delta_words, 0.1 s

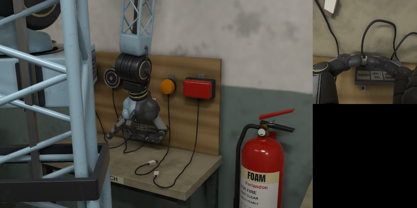R -41 456 1216, 11 93 35, -91 -4 40, 8, tips 0 -18 158, 30 125 157, 0 14 160, -30 124 157. Camera 501, -1 27 96, 100 2 0

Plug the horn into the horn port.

R right 3 away 6 tipaway 0 close 8t500503498i500500500m500495498r500500500
